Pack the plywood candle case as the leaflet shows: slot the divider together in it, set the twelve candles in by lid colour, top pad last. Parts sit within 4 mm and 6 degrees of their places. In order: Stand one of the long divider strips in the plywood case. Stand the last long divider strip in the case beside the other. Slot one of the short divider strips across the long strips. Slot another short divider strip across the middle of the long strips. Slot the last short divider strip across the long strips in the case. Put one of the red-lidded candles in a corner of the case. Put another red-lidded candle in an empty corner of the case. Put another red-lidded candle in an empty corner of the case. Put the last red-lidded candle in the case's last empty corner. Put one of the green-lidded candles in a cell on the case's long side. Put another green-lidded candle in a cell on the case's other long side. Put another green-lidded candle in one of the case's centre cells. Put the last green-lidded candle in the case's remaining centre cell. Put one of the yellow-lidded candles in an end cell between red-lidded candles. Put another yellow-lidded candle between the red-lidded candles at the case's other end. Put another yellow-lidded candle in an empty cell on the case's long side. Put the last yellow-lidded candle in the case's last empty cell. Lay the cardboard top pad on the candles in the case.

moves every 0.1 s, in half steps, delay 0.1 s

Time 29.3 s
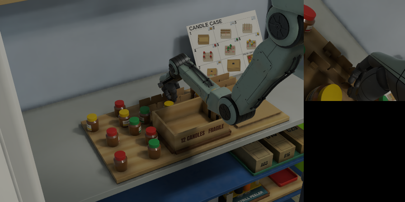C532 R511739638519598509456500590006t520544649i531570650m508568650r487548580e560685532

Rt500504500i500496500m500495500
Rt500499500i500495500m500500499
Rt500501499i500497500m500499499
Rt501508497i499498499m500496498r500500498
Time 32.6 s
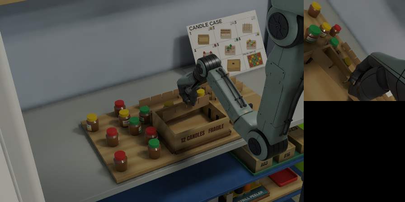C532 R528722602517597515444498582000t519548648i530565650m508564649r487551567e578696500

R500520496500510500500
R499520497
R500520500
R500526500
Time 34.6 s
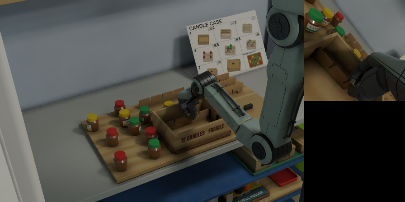C532 R529737601518597513451498587003t519545649i531568650m508567650r487551567e580696496

R499446502r500497508
R495432508499500502500t500499500i500501500m500501500r500497508
R482442529498502503500t500497500i500501500m500502500r500499506
R465466551494502506500i500501500r500500504
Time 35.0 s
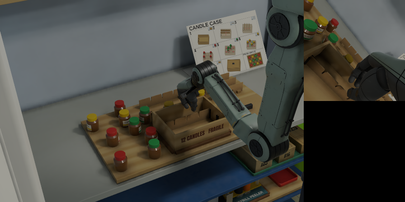C532 R528725602517598513451497587012t519541649i530573650m508572650r487548576e578696499

R446486575493502507500r500500503
R434496593494504510500
R427498601493504512500r500500501
R429496602493504515500
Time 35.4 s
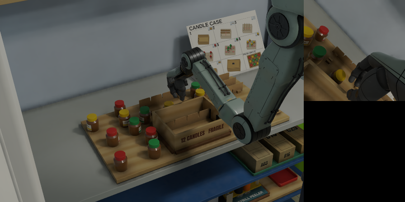C532 R515723620512599507453499588017t519538649i531574650m508574650r487548579e569692516

R432498597494504513500
R435500592494504513500
R445514576497502512500
R457532561499502509500
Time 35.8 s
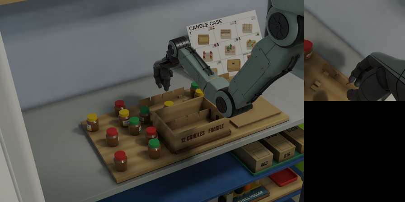C532 R500723640503600501455501590017t519538649i531574650m508574650r487548580e557681538

R475538536501502506500
R489532514
R497522501
R499510497
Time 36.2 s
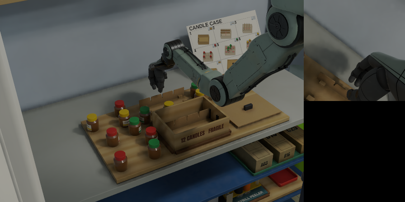C532 R495730647500600500456500590017t519538649i531574650m508574650r487548580e553675546

hold
R500502500499500502500
hold
hold
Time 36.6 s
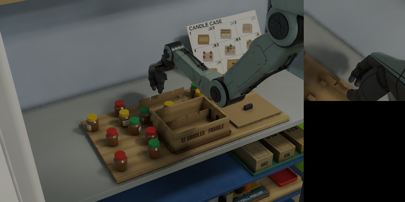C532 R495731647499600500456500590017t519538649i531574650m508574650r487548580e554675546

R501508498501500498500t500501500i500499500m500499500
R501520498
R500528500t501507498i500497499m500497499r500500499
R499530502t500503500i500497500m500497500r500500501
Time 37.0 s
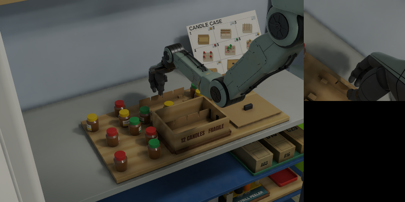C532 R495734646500600500456500590015t519539649i531573650m508574650r487548580e554676545

R500526500t500503500i500496500m500495500r500500501
R501520498t500501501i500497500r500500501
R500512500t500503500i500495500m500495500
R500506500t500503500i500495500m500495500
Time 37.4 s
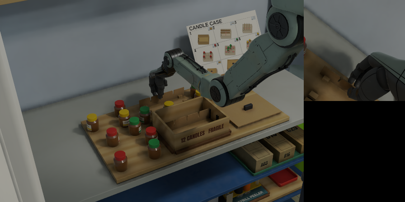C532 R495739646500600500456500590007t520543648i531569650m508569650r487548580e553675546

Rt500504500m500495500
Ri500495500m500495500
Rt500503499i500498499m500499499r500500499
Rt501510496i499496498m500496497r500500497
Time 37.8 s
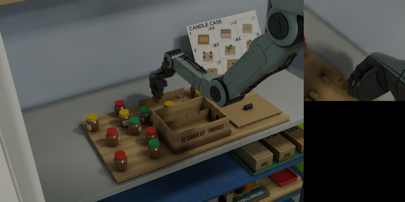C532 R495739647500600500456500590000t520545649i531564650m508564650r487548580e553675546

R500500500t502517494i498494497m499494496r500500496
R500488500t502516494i498493497m499493496
R500470500i498492497m499492496r500500496
R501442498
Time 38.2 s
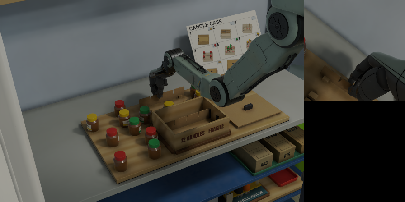C532 R495738647500600500456500590000t520547648i530564650m508564649r487548576e553675546

R502416497t502515495r500500497
R509406482r500501497
R516412463498498499500
R528438437498494499500r500501497
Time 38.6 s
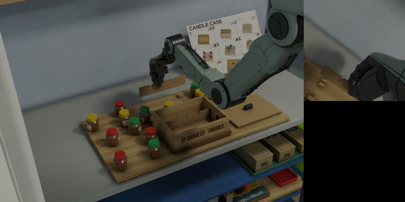C532 R497720644500600501456499590000t520547648i530564650m508564649r487549572e554677544

R541466417498492499500
R548486400498492499500r500501497
R552496391498492499500
R554502388497490498500
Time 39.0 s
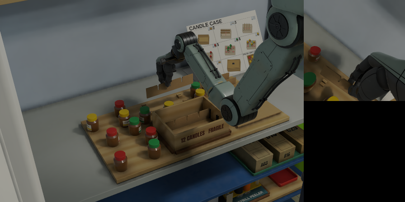C532 R506713625500600502451498587000t520547648i530564650m508564649r487550569e561685532

R555502386497490498500r500502499
R555502386497492498500
R554502388497490498500
R551504397498490499500
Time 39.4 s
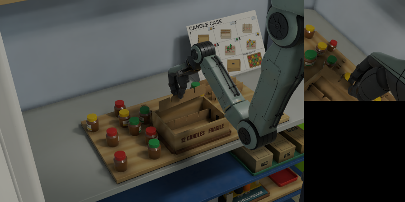C532 R518713600500600501446499584000t520547648i530564650m508564649r487552568e572694511

R543510409498492499500
R529518438
R515522469
R505516489
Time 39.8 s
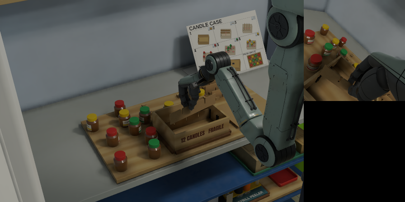C532 R526715584500600502442499582000t520547648i530564650m508564649r487552568e582696493

R501508498497498501500
hold
R501500498498500499500
hold
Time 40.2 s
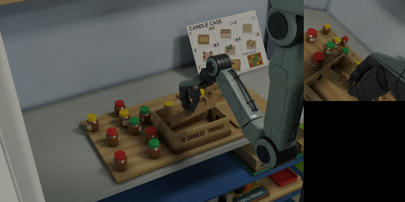C532 R526717583500600500441500581000t520547648i530564650m508564649r487552568e583696492

hold
R499504502502498504500
R500508504505498508500
R501514503
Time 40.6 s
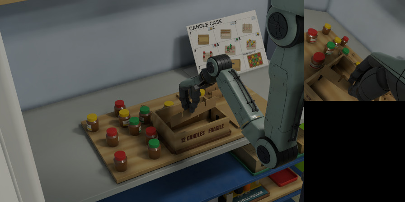C532 R526717583499600501441498581000t520547648i530564650m508564649r487552568e583696491

R502520501503502502500
R499522502502510501500
R498520503502520501500
R498518503502522501500
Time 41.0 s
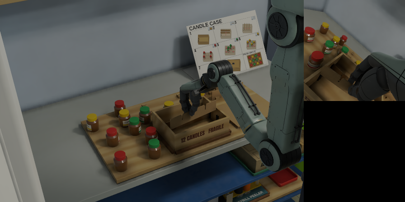C532 R526721584497600503445496584000t520547648i530564650m508564649r487552568e584696488

R499518502500518500500
R499520502
R498522499
R500528500
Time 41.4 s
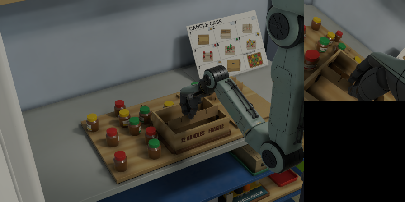C532 R525726584497600503454496589000t520547648i530564650m508564649r487552568e585696487

R500532500
R500534500
R500534500
R500532500
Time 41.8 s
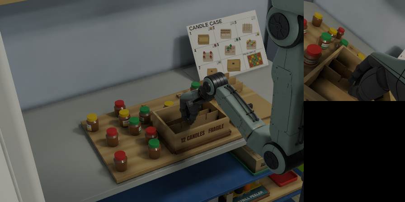C532 R525733584497600503454496589000t520547648i530565650m508564649r487552568e586696485

R500526500
R500514500
R500504500
R500500500500502500500
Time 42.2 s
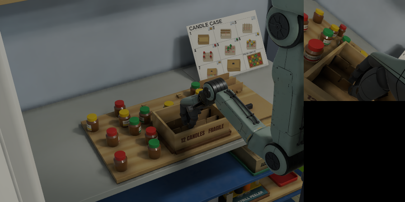C532 R525737584497600503454496589000t520547648i530564650m508564649r487552568e587696484

hold
hold
R499502502t501511496i499494498m500495498
Rt500504499i500498499m500498499
Rt500499500i500501500m500501500
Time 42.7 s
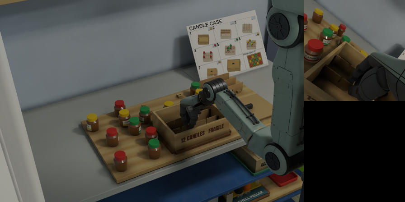C532 R525737584497600503455496589000t520547648i530564650m508564649r487552568e587696484

hold
Ri500501500m500501500
R500500500t500500499i500501500m500501500
R500488500t500498500i500503500m500503500
R500472500t500496500i500504500m500504500
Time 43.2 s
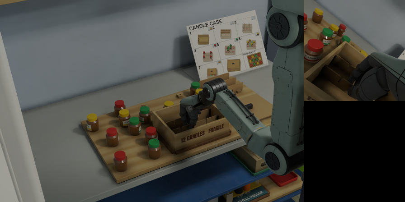C532 R525737584497600503455496589002t519545648i531566650m508566649r487552568e587696484

R502450501t500496500i500504500
R504436505t500498500r500498504
R513444520501500498500t500496500i500505500m500505500r500499506
R525462539r500499506
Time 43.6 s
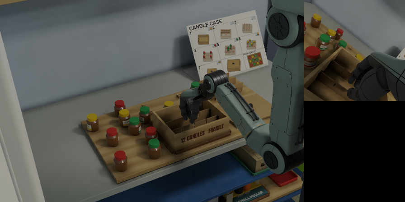C532 R526727585497600504455495589009t519541648i531570650m508569649r487552568e586696486

R542480564500500496500r500499506
R555494582500500493500r500498505
R562500593501500491500r500498505
R564500597503502492500
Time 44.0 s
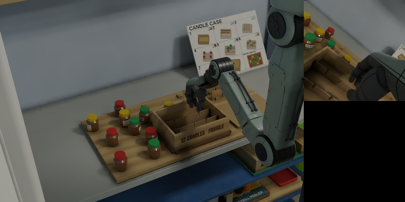C532 R534722597500600504455496589017t519538648i531574650m508574649r487550577e581696495

R564500597503502492500
R564500597503502492500
R566500598503502492500
R566498598505500492500
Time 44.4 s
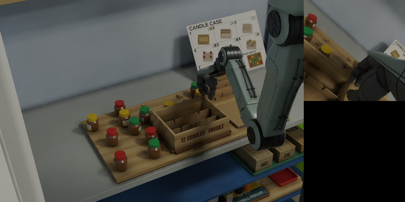C532 R549722619505600505455498589017t519538648i531574650m508574649r487548579e579694512

R564498597505500492500
R564500597503502492500
R562502596503502492500
R558504591504502493500
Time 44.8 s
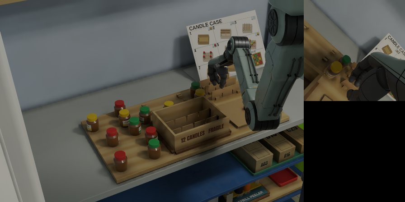C532 R564722641511599506456500590017t519538648i531574650m508574649r487548579e581689530

R547520572504500493500
R533536549
R516538524
R502530508
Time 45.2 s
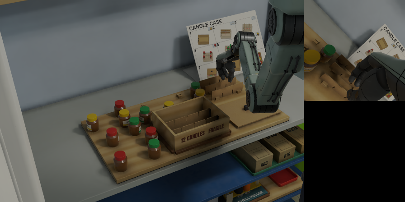C532 R575727657515599507456501590017t519538648i531574650m508574649r487548579e583682543

R497518501
hold
hold
R499512497501502498500i500499500m500499500
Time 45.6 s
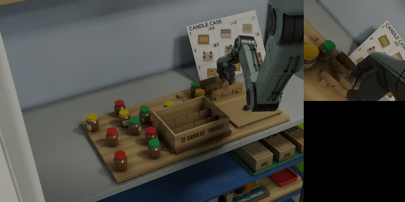C532 R575731658515599508456500590017t519538648i531574650m508574649r487548579e584682543

R500522496t500499500i500501500m500501500
R499528497t501504500i500499500m500499500r500500499
R499530497t500500501r500500501
R500528500t500503500i500496500m500496500
